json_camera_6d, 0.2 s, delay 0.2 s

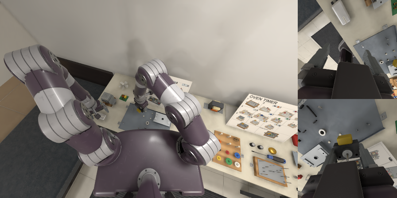R -54 66 854, 0 49 87, -73 -59 33, 60. L -333 100 746, 0 48 87, 88 -41 23, 94. Base. Camera 908, 0 -48 -87
{"right": {"position": [-0.054, 0.066, 0.854], "rotation": [-0.680, 0.642, -0.354, -0.733, -0.593, 0.334], "gripper": 0.060}, "left": {"position": [-0.333, 0.100, 0.746], "rotation": [-0.474, -0.771, 0.425, 0.881, -0.412, 0.233], "gripper": 0.094}, "base": [0.000, 0.000, 0.000]}

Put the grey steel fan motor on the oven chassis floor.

{"right": {"position": [-0.126, 0.074, 0.886], "rotation": [-0.339, 0.824, -0.454, -0.941, -0.297, 0.162], "gripper": 0.050}, "left": {"position": [-0.333, 0.100, 0.746], "rotation": [-0.474, -0.771, 0.426, 0.881, -0.413, 0.232], "gripper": 0.094}, "base": [0.000, 0.000, 0.000]}
